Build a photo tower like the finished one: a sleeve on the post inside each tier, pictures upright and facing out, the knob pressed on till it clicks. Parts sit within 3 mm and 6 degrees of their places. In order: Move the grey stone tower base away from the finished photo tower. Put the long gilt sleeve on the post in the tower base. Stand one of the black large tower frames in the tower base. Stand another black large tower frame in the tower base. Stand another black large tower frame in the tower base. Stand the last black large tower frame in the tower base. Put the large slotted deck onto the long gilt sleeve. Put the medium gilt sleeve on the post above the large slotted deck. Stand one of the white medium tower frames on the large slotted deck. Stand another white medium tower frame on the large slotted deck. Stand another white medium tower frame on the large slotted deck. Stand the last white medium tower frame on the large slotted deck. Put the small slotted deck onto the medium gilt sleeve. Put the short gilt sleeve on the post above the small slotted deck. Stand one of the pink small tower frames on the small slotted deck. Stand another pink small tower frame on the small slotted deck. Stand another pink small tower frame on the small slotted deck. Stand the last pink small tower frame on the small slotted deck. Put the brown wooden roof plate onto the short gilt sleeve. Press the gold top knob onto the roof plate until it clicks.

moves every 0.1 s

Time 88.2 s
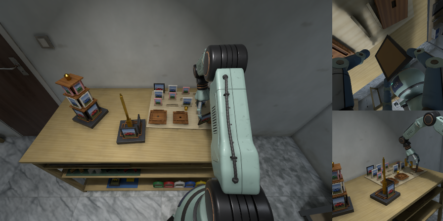C547 R558657387519588457541453422091t500449647i548526646m452526646e542551344 E466547

R495523469495499500500m542493490
R497522480497499500500i459495490m543493490
R498519491
R499512497i458494490m544493490
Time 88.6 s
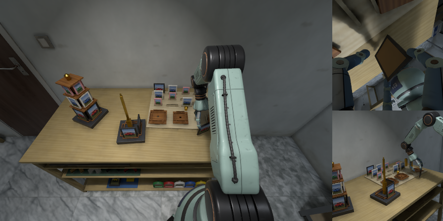C547 R557666378520586453542449425091t500449647i548526646m452526646e541552345 E466547

R500505500m544493489
Rm545493489
Ri457495490
R500500500i457495489
Ri456495489m546493488
hold
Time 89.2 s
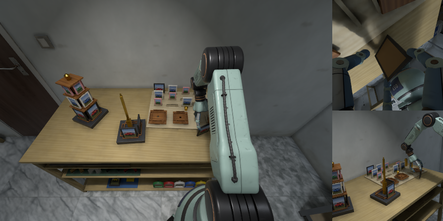C547 R557668377519586453542449425091t500449647i548526646m452526646e541553345 E466547

R500501502498500500500m546494488
R499502503496500499500i455494489
R499504504495500498500
R499505504495500498500
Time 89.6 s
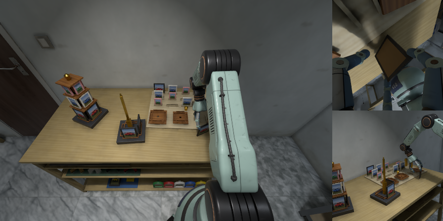C547 R557669378521583449541445427091t500449647i548526646m453526646e540557347 E466547

R499506502496500499500i454494488
R499507501m546494488
R500507500
R500505500
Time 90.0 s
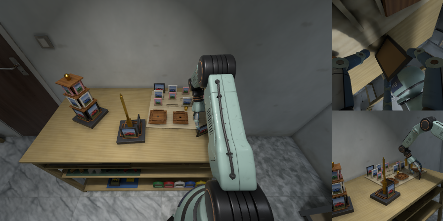C547 R556672379521581446541442429091t500449647i547527646m452526646e540561349 E466547

R500503500i454494488
Rm547495488
hold
hold
Rt500486500i464499495m538502495
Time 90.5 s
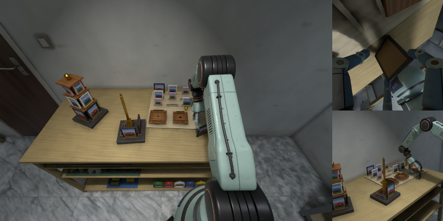C547 R556672379522581446540442429092t500449647i547529646m452527646e540561350 E466547

Ri466500496m536503496
Ri467500497m535503496
R500501500i468498497m533500496
Ri469498497m532500496
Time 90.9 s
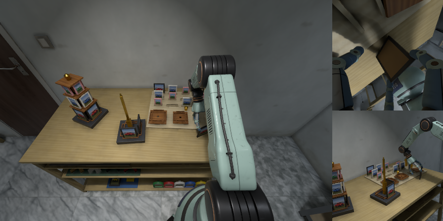C547 R556672379522581446541442429106t500435647i548534647m453535647e540561350 E466547

Ri470498497m531499496
Ri471498498m529498497
Ri472498498m527497498
Ri473497498m525496498
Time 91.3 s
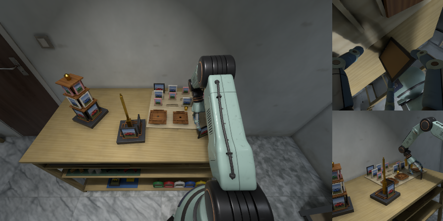C547 R556673379521581446541442429108t500435647i549536648m453538647e540561350 E466547

Ri475495498m523495498
Ri477494499m522494499
Ri478494499m521494499
Ri479494499m519494499
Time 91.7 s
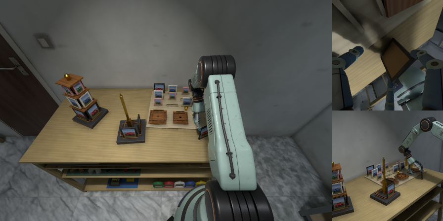C547 R556673379521581446541442429108t500435647i549535648m453537647e540561350 E466547

Ri479496499m518494499
Ri481496499m516494499
Ri483496499m515494499
Ri484496499m514495499
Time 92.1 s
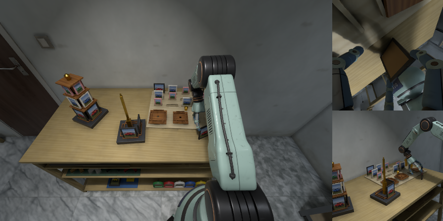C547 R556673379521581446541442429107t500435647i548535648m452534647e540561350 E466547

Ri486497499m512495499
Ri488497499m511495500
Ri489497500m509495500
Ri491497500m508496500
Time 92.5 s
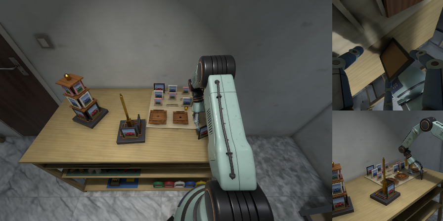C547 R556673379521581446541442429106t500435647i548534647m450531647e540561350 E466547

Ri493498500m507497500
Ri495498500m506498500
Ri496498500m504499501
Ri498498500m503499501
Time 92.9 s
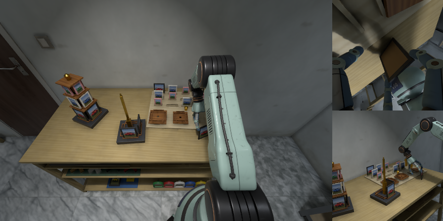C547 R556672379521581446541442429106t500435647i548533647m450530647e540562350 E466547

Ri499498500m502500500
Ri501498500m501500500
Ri502499500m500501500
Ri503499500m498501500
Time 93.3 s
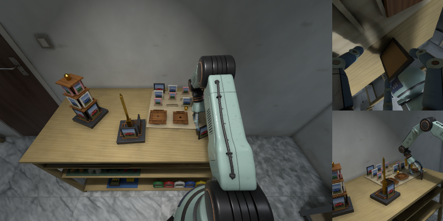C547 R556673379521581446541442429107t500435647i550531647m449531647e540562350 E466547

Ri504500500m497502500
Ri505501500m496502500
Ri505502500m496501500
Rm497501499
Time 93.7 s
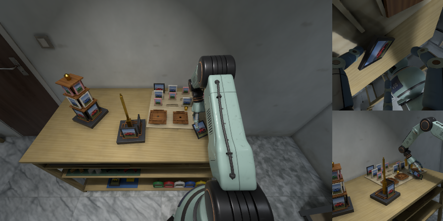C547 R556673379521581446541442429112t500435647i555532647m446532647e540562350 E466547

hold
hold
Rm499500500
hold
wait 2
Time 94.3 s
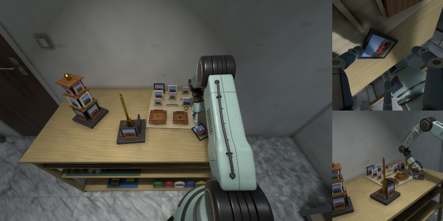C547 R556673379521581446541442429115t500435647i556533647m443533647e540561350 E466547

R500496500499497502500
R500492500497492505500
R500491500495483510500
R500493501492476514500t500501500m501500500
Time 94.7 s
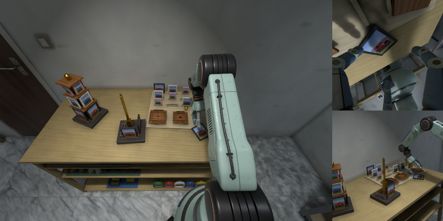C547 R556669379522581445559444442115t500435647i556533647m443533647e540560349 E466547

R500494500491473516500t500506501i494496501m507496501
R500495500490472517500t500501500i501500500m501500500
R500496500490472518500i500500499
R500497501489472518500
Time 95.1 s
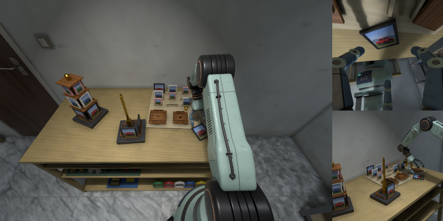C547 R556667379525578443589458482111t500436647i555532647m445532647e539561349 E466547

R501497501489472518500
R501498500489472518500m499500500
R502499500489472519500
R502501500488473519500
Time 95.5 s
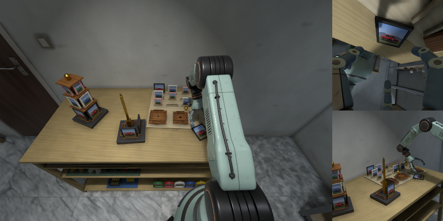C547 R557667379528576441596482521113t500436647i556532646m444532647e538562350 E466547

R502502500488473518500
R501503500488472519500
R499502500488473519500
R498502500488474519500
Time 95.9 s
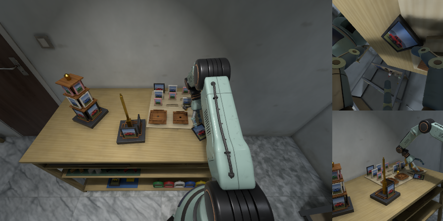C547 R557667379531573439580514558113t500436647i556532646m444532647e538565351 E466547

R497502501487474520500
R497502502487474520500
R497502502486474520500
R497502501486474520500
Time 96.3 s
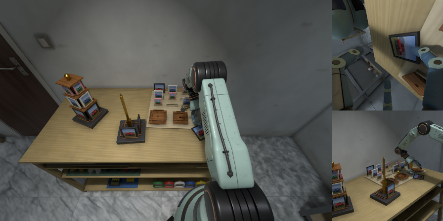C547 R556668380533570437538551577113t500436647i556532646m444532647e536568352 E466547

R498503501487475520500
R498504501486475520500
R498506501486476520500
R498508501487478519500
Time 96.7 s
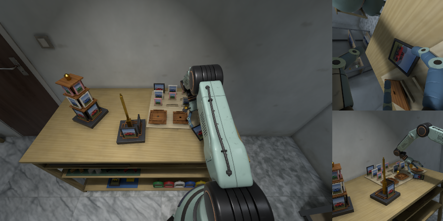C547 R555670380536567435490572569113t500436647i556532646m444532647e535572353 E466547

R498510501491484514500
R499512500494491508500
R500508500497496503500
R500505500
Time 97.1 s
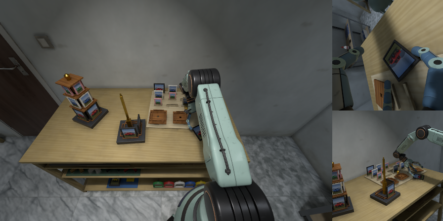C547 R555674380537566434474575561113t500436647i556532646m444532647e534576355 E466547

hold
hold
hold
R501503500t500503500i496497500m503498500
R502508500t500509501i489493501m510494501
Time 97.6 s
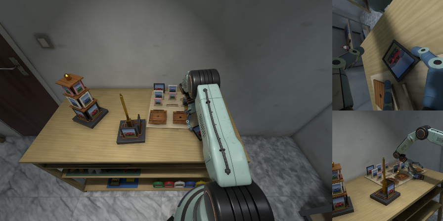C547 R555675380537566435474575561112t500436647i555532646m444532647e534577355 E466547

R502512500500500501500t500504501i495497501m504497501
R501514499t500498500i502502500m498501500
R500513499m495503499
R499510500t500502499i497498499m503499499
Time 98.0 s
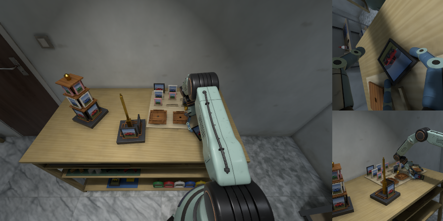C547 R555681380536566434474575561107t500438647i553531647m446530647e535581356 E466547

R500506501t500510499i497498499m508495499
R500504500t500507500i496497500m505499500
Rt500504500i495497500m506500500
Ri499500500m501503500
R500501499
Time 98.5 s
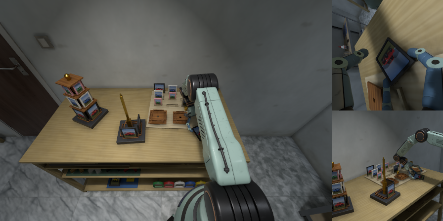C547 R555682380537566435474575561096t500446647i549528646m449526646e535582356 E466547

Rt500501500
Rt500503500
Rt500502500i494497501m508499501
Rt500507500i486493500m515495500
Rt500512499i479488498m523490498
Rt500513498i477489497m524490497
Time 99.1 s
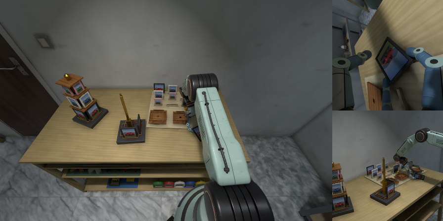C547 R555682380537566435474575561087t500453647i548524647m451523646e535582356 E466547

R500500500500500500500t500496500i496502500m504502500
Ri497503500m503503500
R500500500t500490501i496503500m503504500
R500501500i494503500m506503500
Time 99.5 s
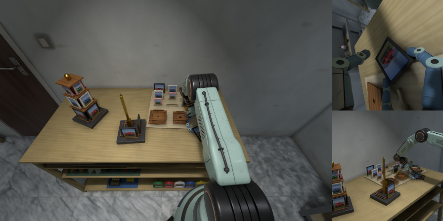C547 R555682380537566435474575561091t500449646i549525646m451523646e535582356 E466547

R500502500i492503500m507504500
R500503500m508504500
R500504500i491502500
Ri490502500m509505501
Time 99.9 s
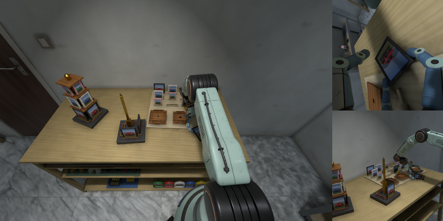C547 R555683380537566435474575561091t500449646i549526646m451522646e535583356 E466547

hold
Ri489502500m510506501
Ri488501500m511506501
hold
R501501500i487501499m512507500
R501500499m513507500
R500499500i486501499m514507500
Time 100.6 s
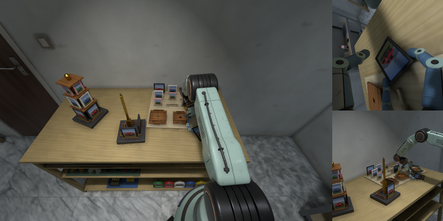C547 R555682380537566435474575561091t500449646i548527646m451524647e535582356 E466547

R500498500i485500499m515508500
R500497500
R500496500i484497499m516506499
R500496500i483497499m517504499
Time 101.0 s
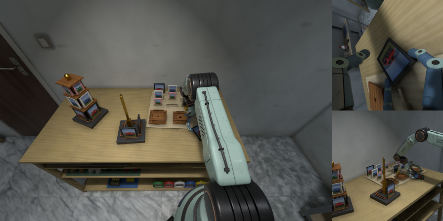C547 R555681380537566435474575561094t500449646i548529646m452530647e535581356 E466547

R500496500i482496499
R500496500i482495499m518498498
Ri481495499m519497498
R500499500i480495499m520496498
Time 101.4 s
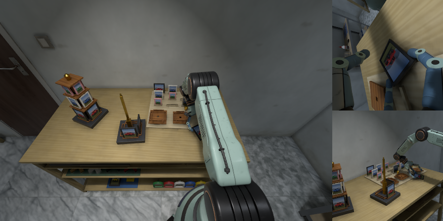C547 R555679380537566435474575561094t500449646i548528646m452533646e535580356 E466547

Ri479495499m521495498
Rm521493498
Ri478495498m522492498
R500498500i477495498m523491498
